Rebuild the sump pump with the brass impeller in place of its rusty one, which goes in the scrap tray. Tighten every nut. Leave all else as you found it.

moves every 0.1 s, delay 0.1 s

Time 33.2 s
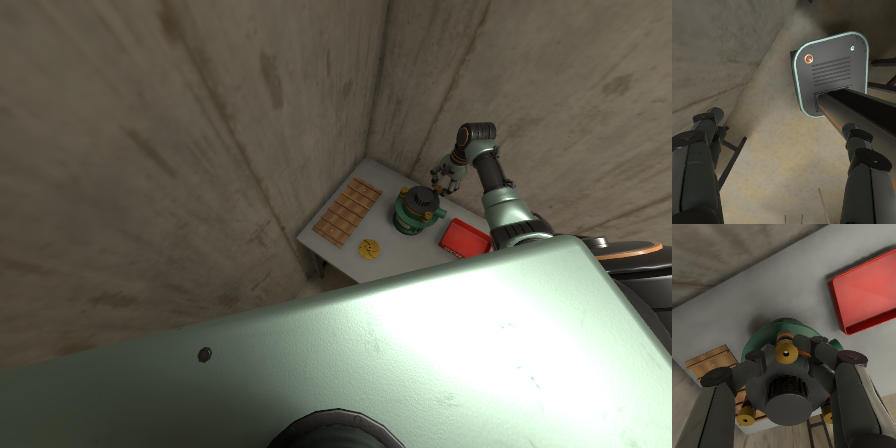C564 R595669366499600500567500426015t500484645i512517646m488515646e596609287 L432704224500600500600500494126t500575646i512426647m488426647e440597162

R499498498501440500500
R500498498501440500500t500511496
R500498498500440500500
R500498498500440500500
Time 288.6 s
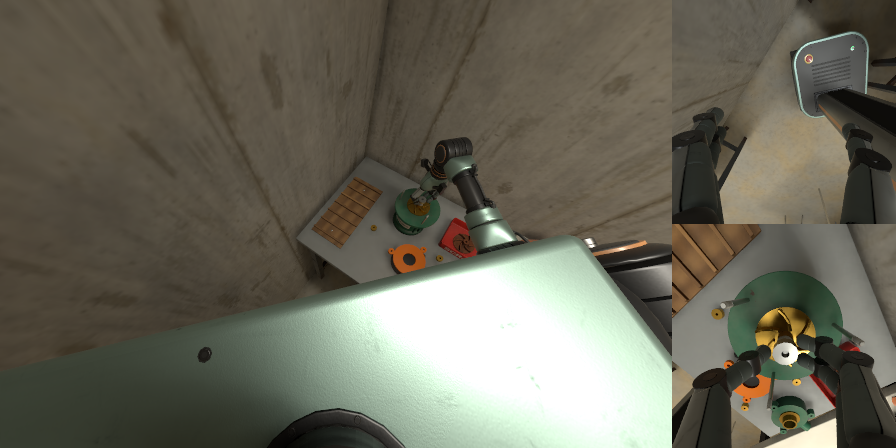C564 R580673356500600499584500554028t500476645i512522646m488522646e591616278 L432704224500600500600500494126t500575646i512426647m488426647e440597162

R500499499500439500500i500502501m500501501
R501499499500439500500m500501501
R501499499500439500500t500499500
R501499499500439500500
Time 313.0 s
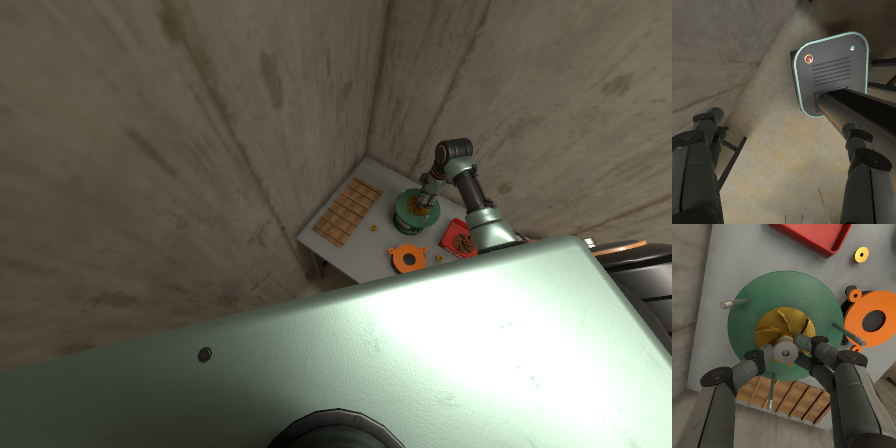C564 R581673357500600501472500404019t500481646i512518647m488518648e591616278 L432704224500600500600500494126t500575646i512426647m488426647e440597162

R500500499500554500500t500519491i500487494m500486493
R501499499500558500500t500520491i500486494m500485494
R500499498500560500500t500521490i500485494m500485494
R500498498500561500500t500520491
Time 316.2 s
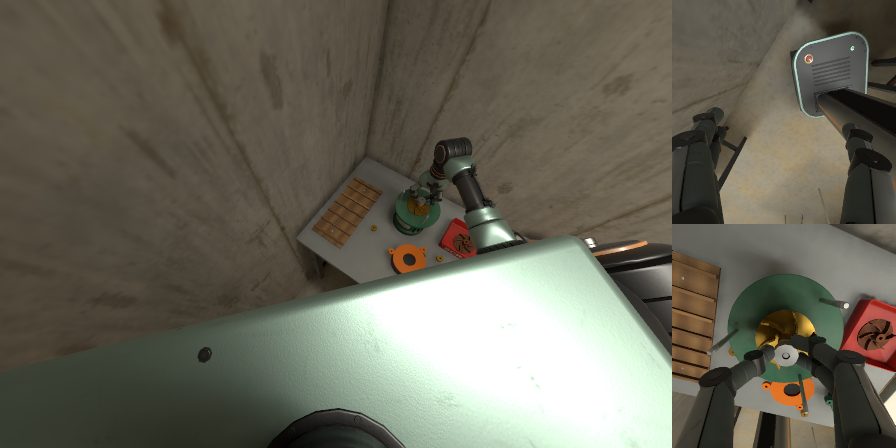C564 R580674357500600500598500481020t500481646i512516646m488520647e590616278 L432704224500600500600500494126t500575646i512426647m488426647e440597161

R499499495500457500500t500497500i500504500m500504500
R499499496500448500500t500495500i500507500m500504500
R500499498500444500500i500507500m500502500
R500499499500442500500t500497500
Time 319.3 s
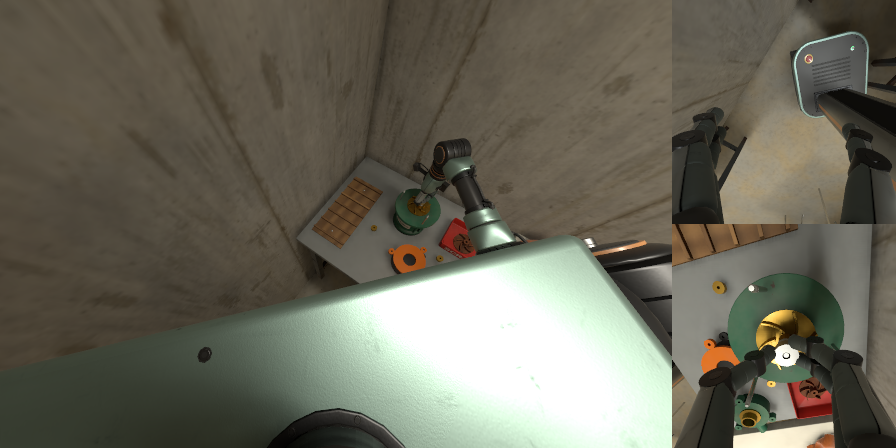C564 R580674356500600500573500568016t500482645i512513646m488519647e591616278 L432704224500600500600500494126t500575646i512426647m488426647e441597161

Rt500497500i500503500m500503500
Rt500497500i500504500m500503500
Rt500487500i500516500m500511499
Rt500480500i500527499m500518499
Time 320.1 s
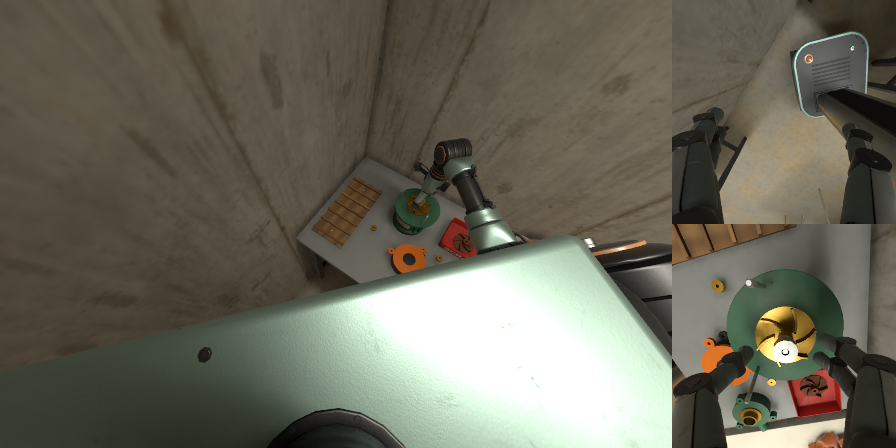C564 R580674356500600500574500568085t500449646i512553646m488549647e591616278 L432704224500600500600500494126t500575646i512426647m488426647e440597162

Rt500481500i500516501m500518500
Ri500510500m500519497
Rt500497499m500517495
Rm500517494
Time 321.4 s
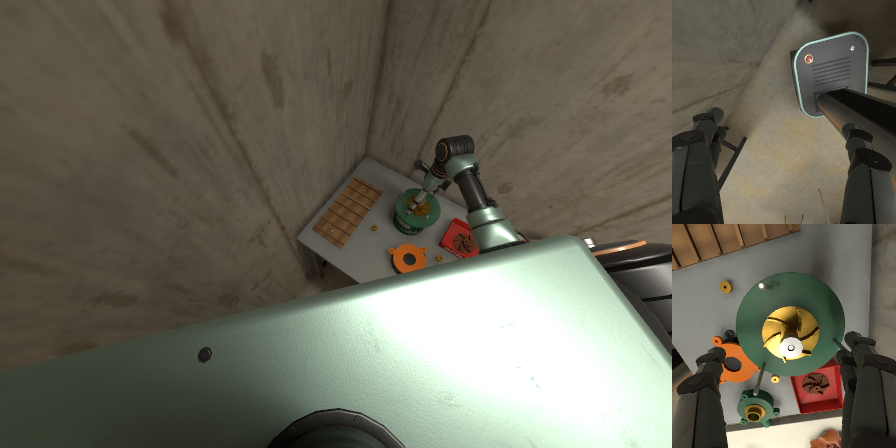C564 R579669355499600499574502567126t500425646i512574647m488569650e593615278 L432704224500600500600500494126t500575646i512426647m488426647e441597162

R505470468501487499500m500511493
R504478449500481499500m500490505
R504490437500478500500m500485508
R504500434500476500500m500487507
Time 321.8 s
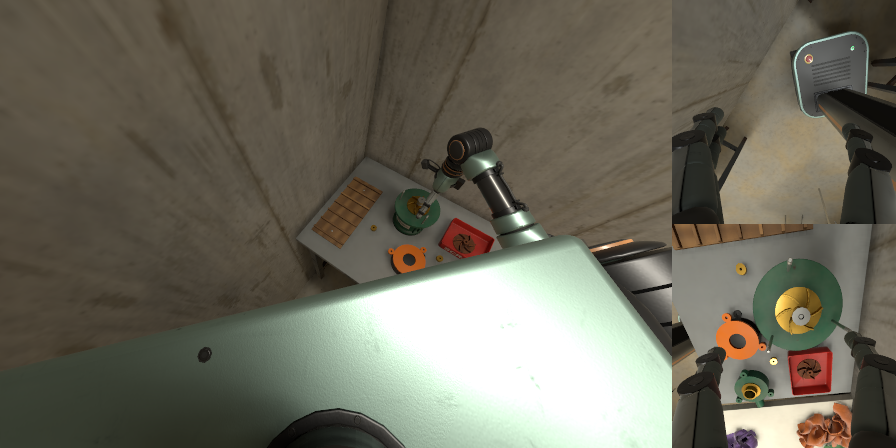C564 R581656341501600500559499581126t500425646i512574647m488585641e612605265 L432704224500600500600500494126t500575646i512426647m488426647e440597161

R506511438499477500500
R508519443499478501500
R510528447499477501500m500498501
R513535449499476501500m500499500
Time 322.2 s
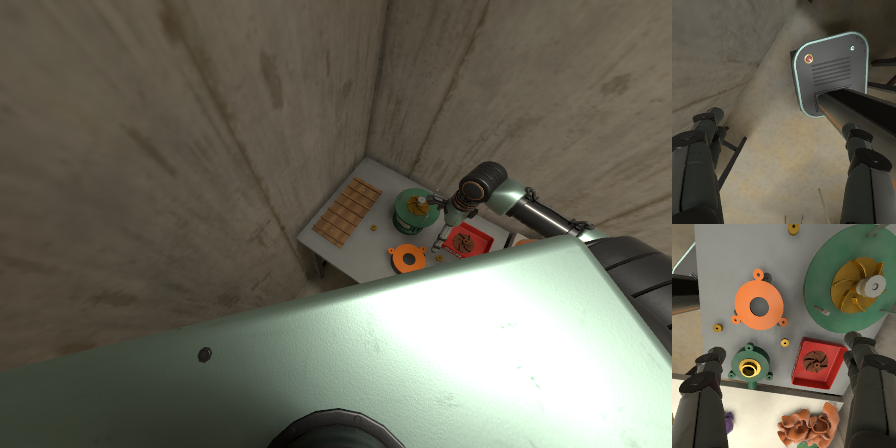C564 R583662317501600500531499595126t500425646i512574647m488575646e631579256 L432704224500600500600500494126t500575646i512426647m488426647e440597162

R519542452499475501500
R524546456499475500500
R528546461500476500500
R532546463500476500500
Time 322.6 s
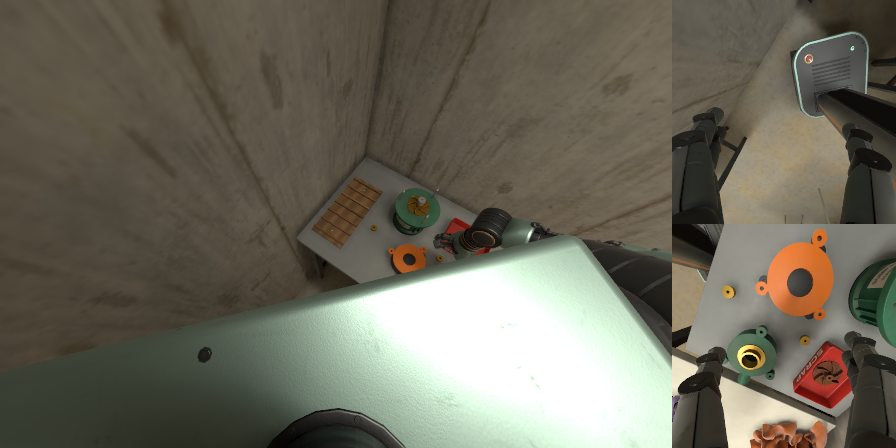C564 R591680297500600500496500600126t500425646i512574647m488574646e632576246 L432704224500600500600500494126t500575646i512426647m488426647e440597162

R535542465500476500500
R533536469500479500500
R528528475500483499500
R520520482500487499500
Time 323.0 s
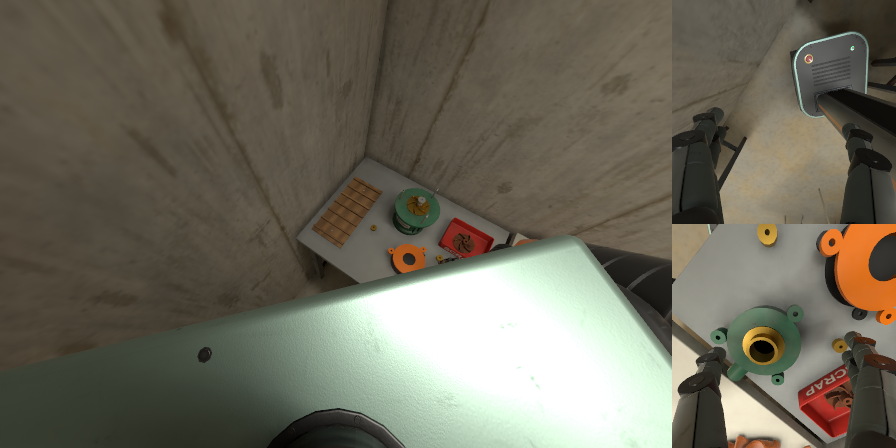C564 R603695285500600500468500595126t500425646i512574647m488574646e629579237 L432704224500600500600500494126t500575646i512426647m488426647e440597162

R512511489500492500500
R505503496499497500500
R501500500
hold
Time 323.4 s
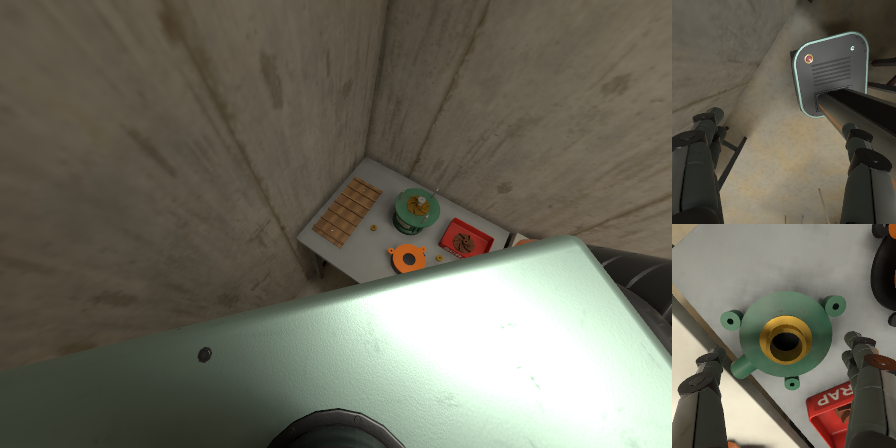C564 R609700280500600500457500590126t500425646i512574647m488574646e628581233 L432704224500600500600500494126t500575646i512426647m488426647e440597162

hold
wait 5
R499499501
R499500502
hold
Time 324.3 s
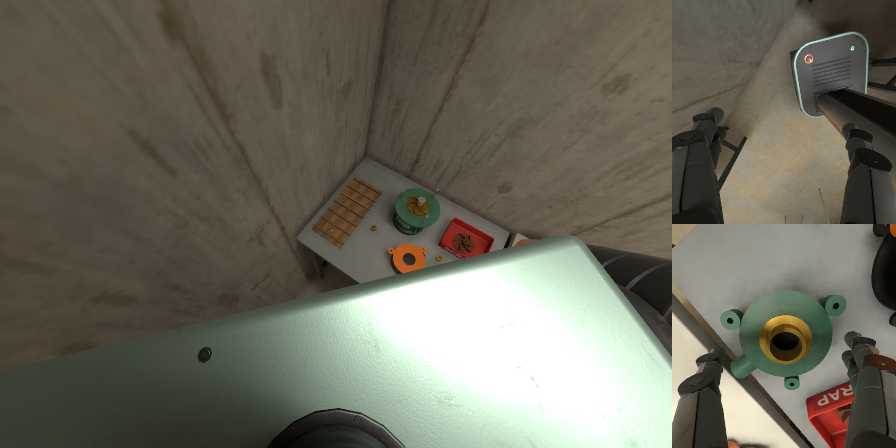C564 R609700280500600500457501590126t500425646i512574647m488574646e628581233 L432704224500600500600500494126t500575646i512426647m488426647e440597162

hold
R499499500
hold
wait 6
R499506499
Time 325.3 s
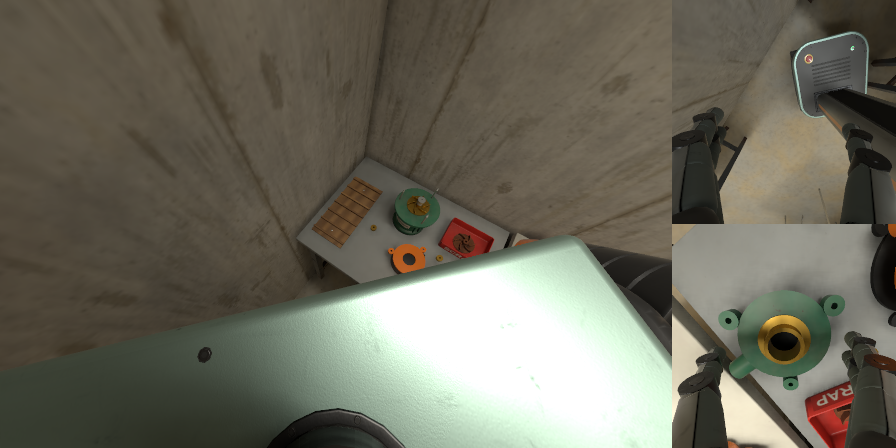C564 R609701280500600500457501590126t500425646i512574647m488574646e627581233 L432704224500600500600500494126t500575646i512426647m488426647e440597162

R498513499
R498519499
R498521500
R498520500
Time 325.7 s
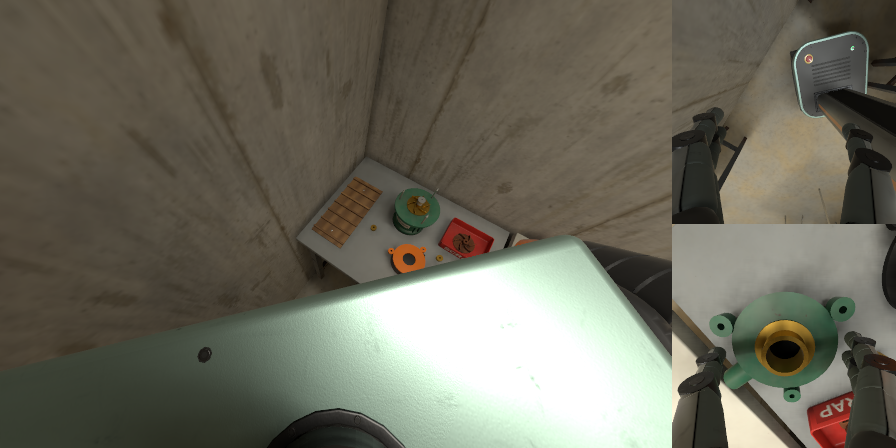C564 R609707280500600500457501590126t500425646i512574647m488574646e623588229 L432704224500600500600500494126t500575646i512426647m488426647e440597162

R498516500
R499509501
hold
hold
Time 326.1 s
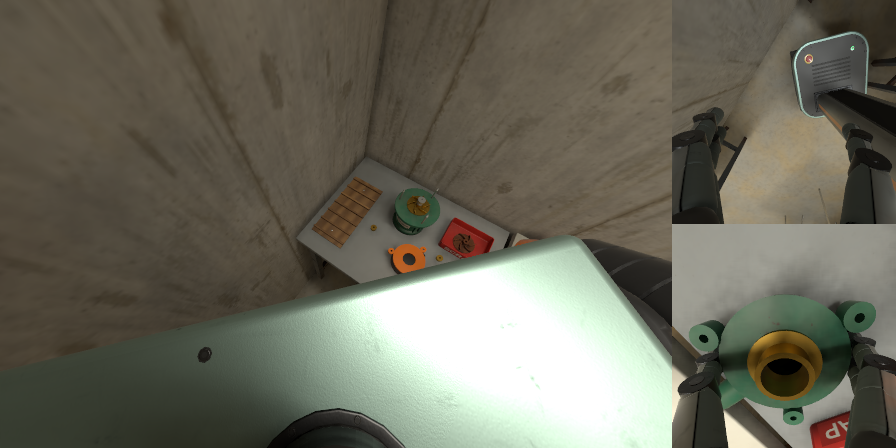C564 R609712280500600500457501590126t500425646i512574647m488574646e617595227 L432704224500600500600500494126t500575646i512426647m488426647e440597162

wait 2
Rt500504500i500496500m500495500
Rt500505500i500495500
Ri500495500m500495500
Rt500504500i500496500m500495500
Rt500504500i500495500m500495500
Rt500501500m500495500
Rt500507502i500494501m500494501
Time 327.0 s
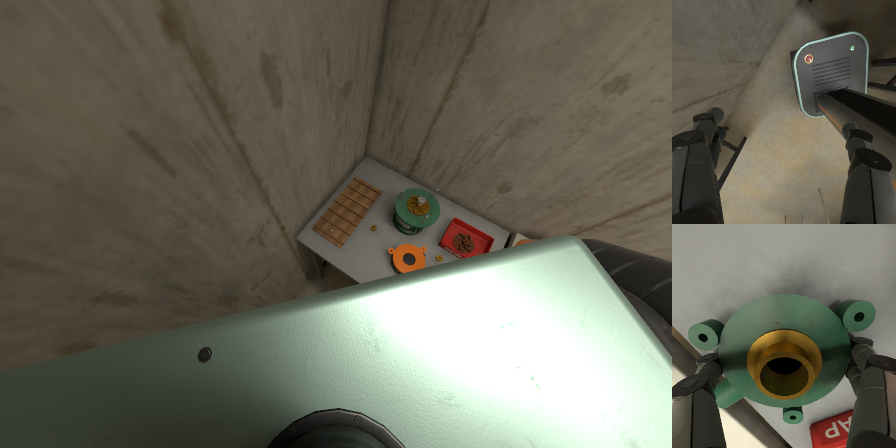C564 R609712280500600500457501590118t500431646i512566646m488565646e617595227 L432704224500600500600500494126t500575646i512426647m488426647e440597162

Rt500528505i500479504m500478504
Rt500549501i500464503m500463503
Rt500554498i500458501m500457501
R499499501t500553496i500456500m500455500
R499492501500499500500
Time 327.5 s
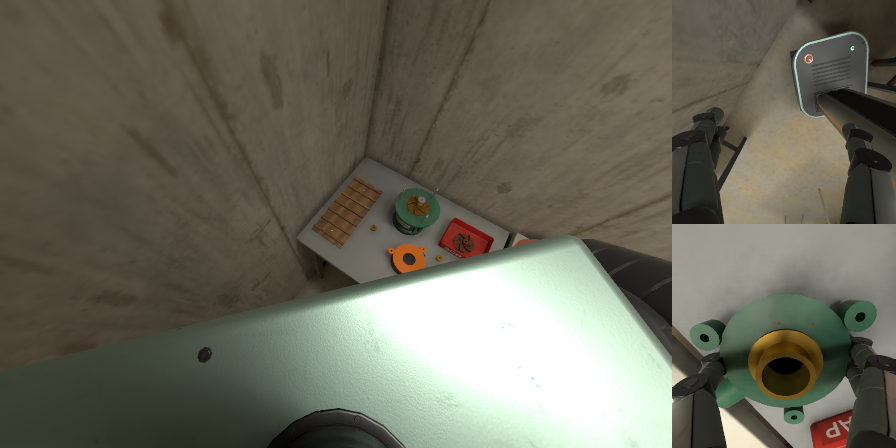C564 R609712280500600500457500590112t500436647i512566647m488566647e617595227 L432704224500600500600500494126t500575646i512426647m488426647e440597162

R497484502t500551496i500455500
R491474503
R483465504
R474458508
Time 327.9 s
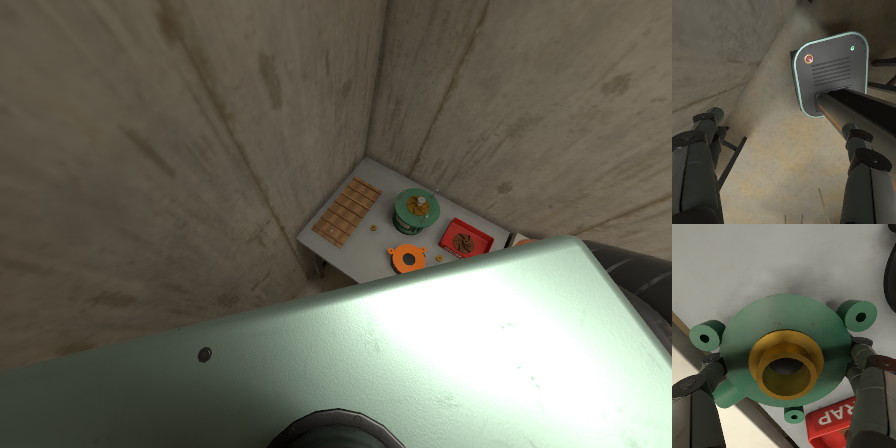C564 R605704281500600500456500590112t500436646i512566647m488565647e622588229 L431704224500600500600500494126t500575646i512426647m488426647e440597162

R468453512
R465450518
R466450522
R466450528
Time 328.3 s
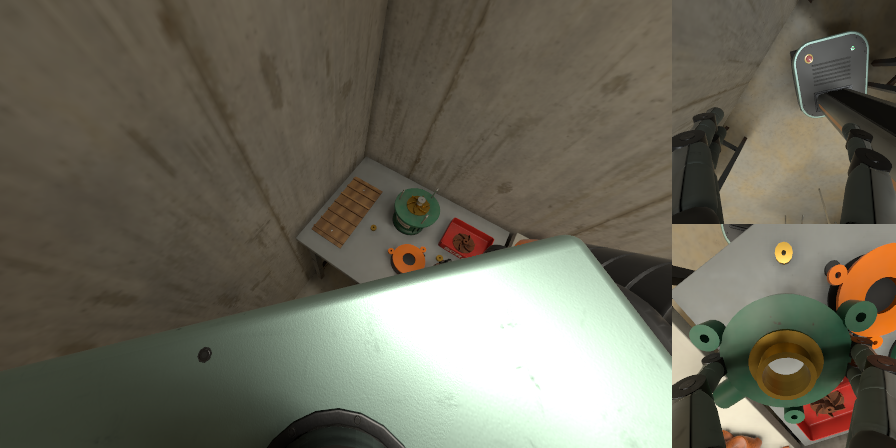C564 R595688286500600500456500590112t500436646i512565647m488565647e629578237 L431704224500600500600500494126t500575646i512426647m488426647e440597162

R468453530
R470455536
R473457541
R478462547
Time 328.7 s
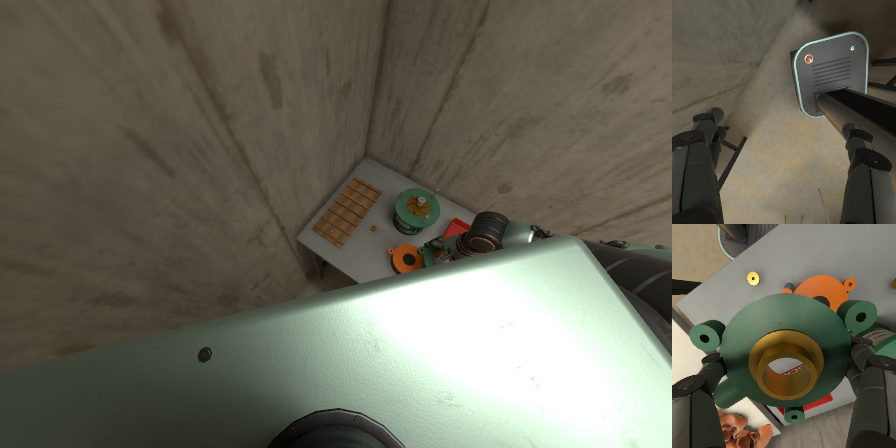C564 R582668301501600499456501590112t500436646i512566647m488565647e633572255 L432704224500600500600500494126t500575646i512426647m488426647e440597162

R481466552501499500500
R487474556
R492480558
R496487562
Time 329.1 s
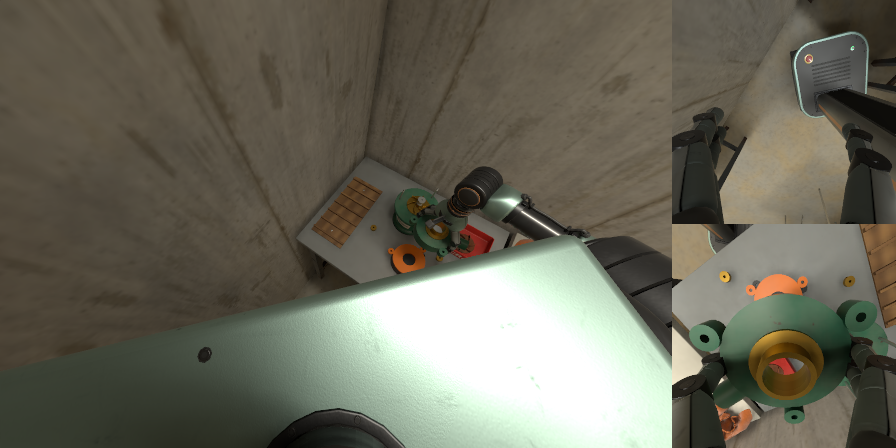C564 R577658321500600500455500589112t500436646i512566647m488565647e624592255 L431704224500600500600500494126t500575646i512426647m488426647e440597162

R499492563
R503499560
R506503553
R507506542
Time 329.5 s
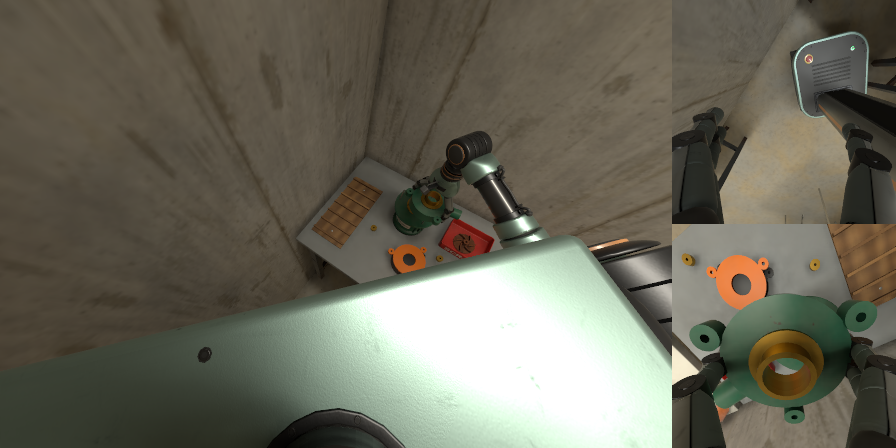C564 R579658348500600499455501589112t500436646i512566647m488566647e601612273 L432704224500600500600500494126t500575646i512426647m488426647e440597161

R506507529501500499500
R505508516
R503508506
R501504500
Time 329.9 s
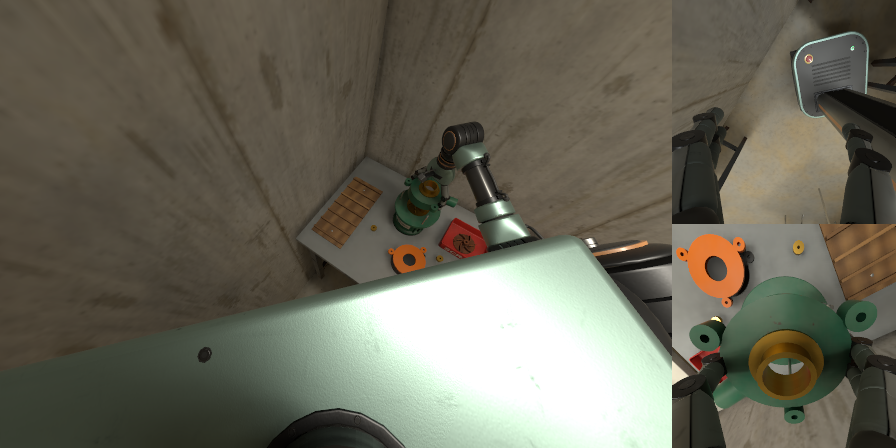C564 R581662356500600499455501589112t500436646i512566647m488566647e595613279 L432704224500600500600500494126t500575646i512426647m488426647e440597161

hold
hold
hold
R500496499
hold
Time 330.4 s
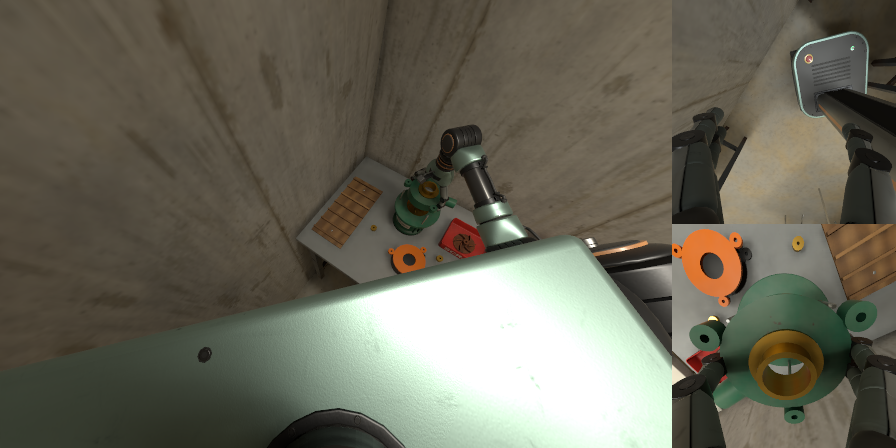C564 R581664357500600500455501589112t500436646i512566647m488566647e594614279 L432704224500600500600500494126t500575646i512426647m488426647e440597161

hold
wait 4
R499494497
hold
hold
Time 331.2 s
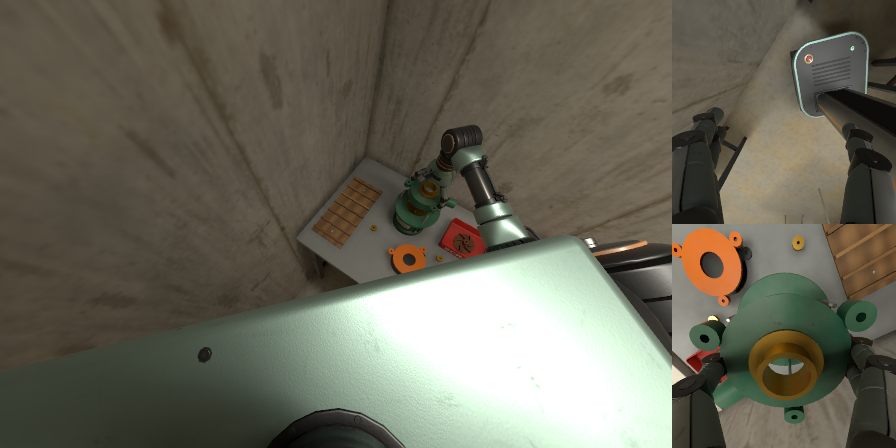C564 R581663356501600500455501589112t500436646i512566647m488565647e594614278 L432704224500600500600500494126t500575646i512426647m488426647e440597161

hold
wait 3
R498501498
R497508497
R497512496
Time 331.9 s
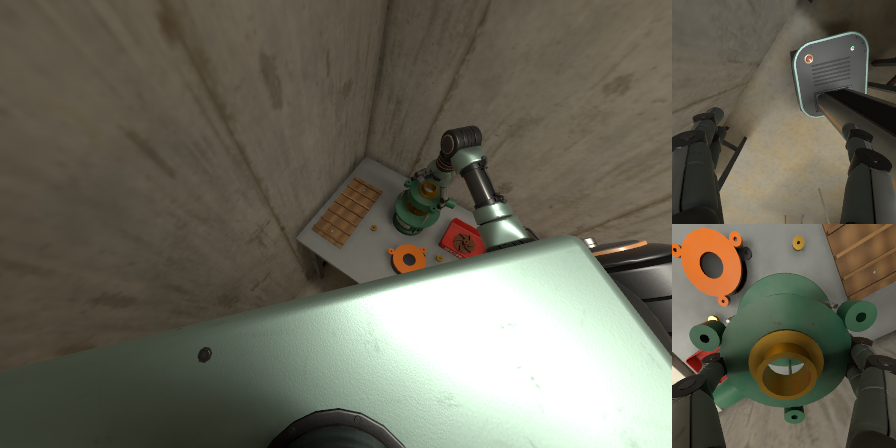C564 R581665356500600500455500589112t500436646i512566647m488565647e594614278 L432704224500600500600500494126t500575646i512426647m488426647e440597161

R497512497
R498510498501500500500
R498508498
R500505498
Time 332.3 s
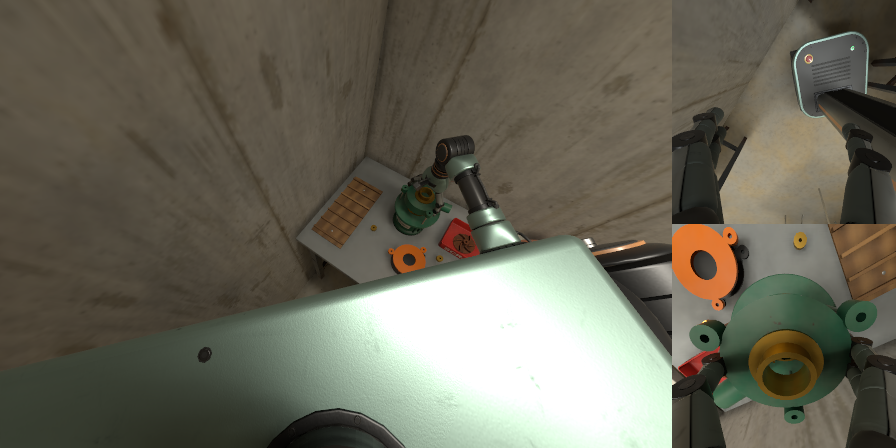C564 R580672356500600500455500589112t500436646i512566647m488565647e591616277 L432704224500600500600500494126t500575646i512426647m488426647e440597161

R499504498
R499504498
R498504499
R499501499
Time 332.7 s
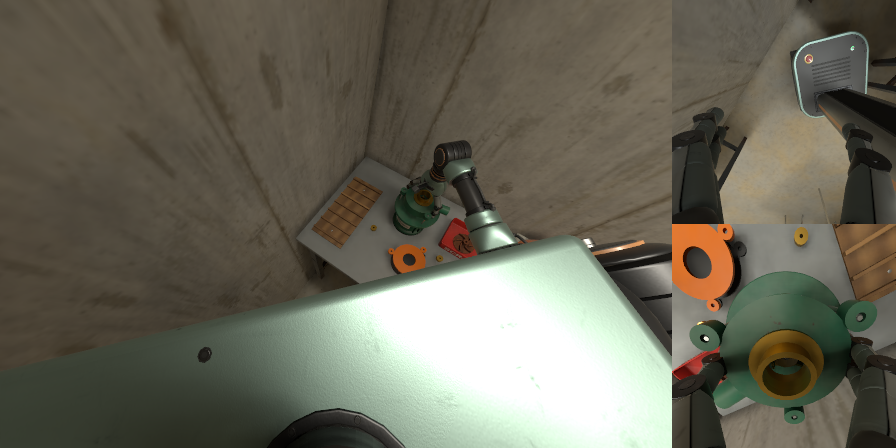C564 R580675356500600500455500589112t500436646i512566647m488566647e591616276 L432704224500600500600500494126t500575646i512426647m488426647e440597161

hold
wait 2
R499500498
R499506498
R499510498
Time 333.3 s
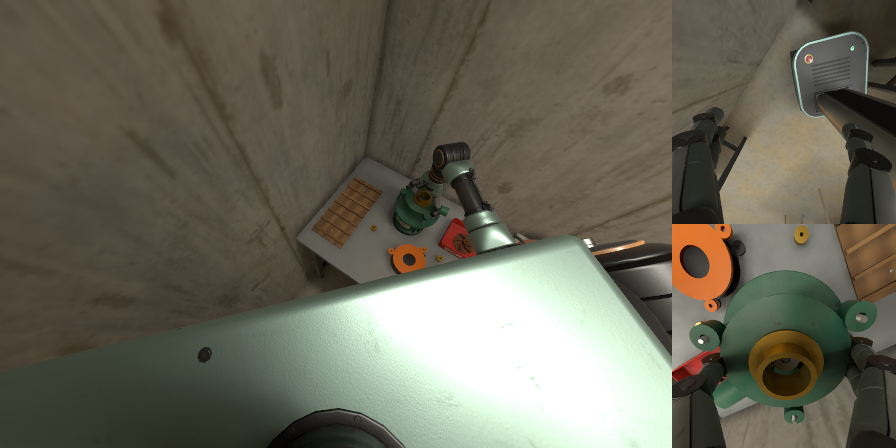C564 R580677356500600500455500589112t500436646i512566647m488566647e590617277 L432704224500600500600500494126t500575646i512426647m488426647e440597161

R499509498
R499504498
hold
R499496498
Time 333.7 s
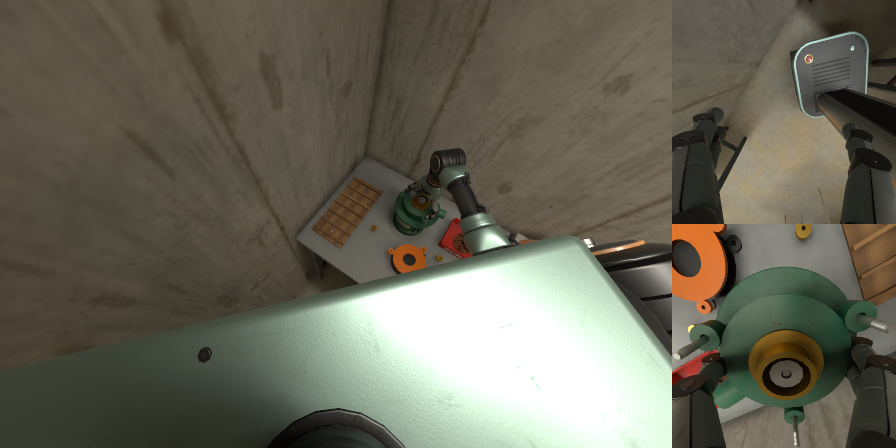C564 R580682356500600500455500589112t500436646i512566647m488566647e588618276 L432704224500600500600500494126t500575646i512426647m488426647e440597161

hold
R499499499t500539500i500465502m500465502
Rt500513502i500488502m500488502
Rt500499500i500501500m500501500
Rt500498500i500502500m500502500
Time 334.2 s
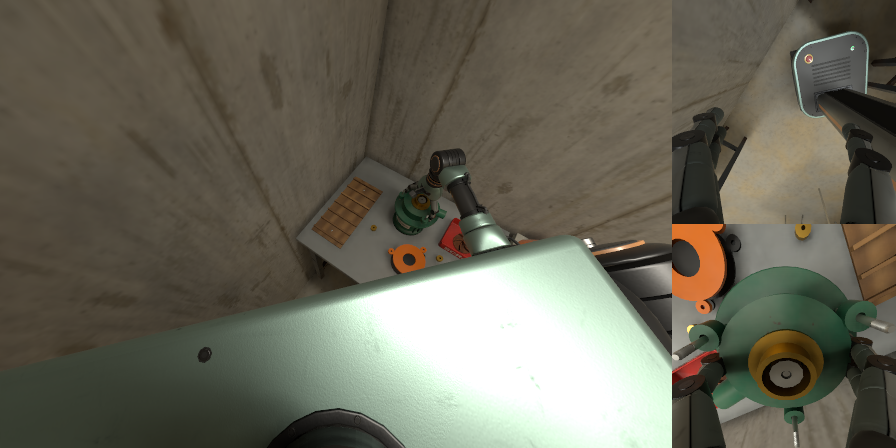C564 R580682356500600501455499589114t500435646i512566647m488566646e588618277 L432704224500600500600500494126t500575646i512426647m488426647e440597162

Rt500497501i500503501m500503501
Rt500497501i500503501m500504501
Rt500492500i500505500m500505500
Rt500492499
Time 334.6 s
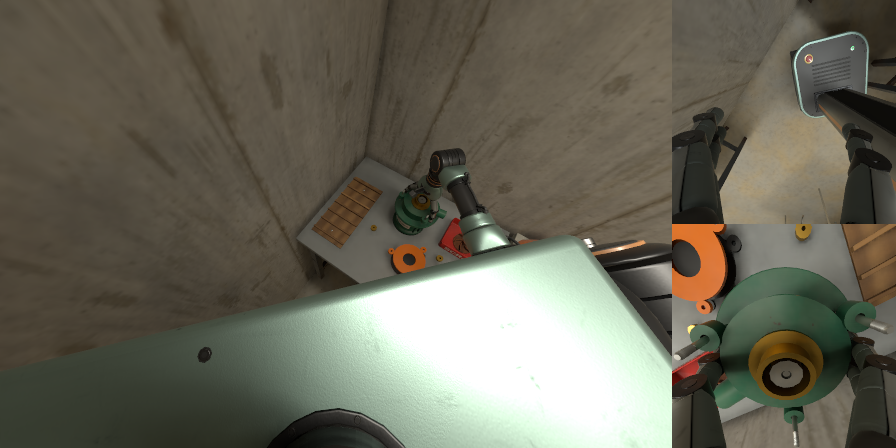C564 R580681356500600501455500589124t500430646i512571647m488571647e588618277 L432704224500600500600500494126t500575646i512426647m488426647e440597162

Rt500495500
R500499499t500499500
Rt500502500
hold
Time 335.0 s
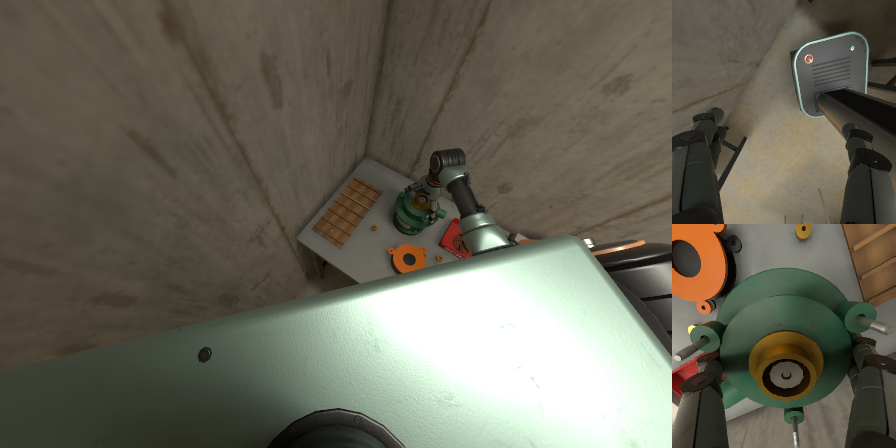C564 R580681356500600500455500589126t500424646i512574646m488574646e588618277 L432704224500600500600500494126t500575646i512426647m488426647e440597162

hold
hold
R500497499
R500487499
R500475500
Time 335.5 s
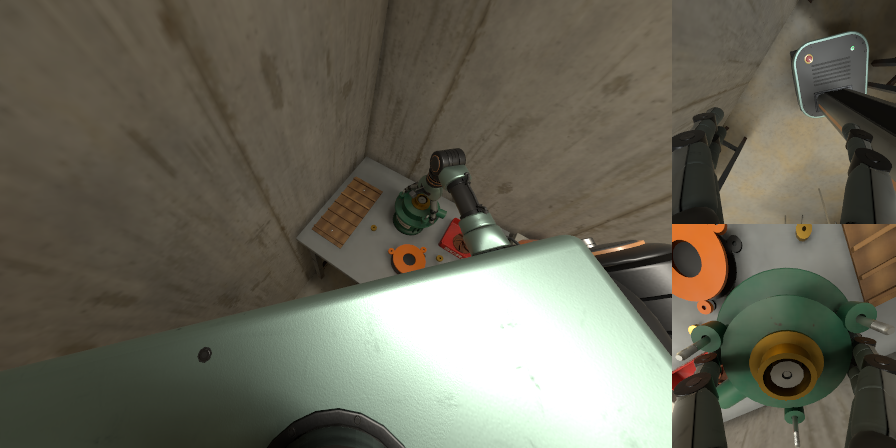C564 R580681356500600500455500589126t500425645i512574646m488574646e588618277 L432704224500600500600500494126t500575646i512426647m488426647e440597162

R500466500
R499464499
R497471496
R495480491
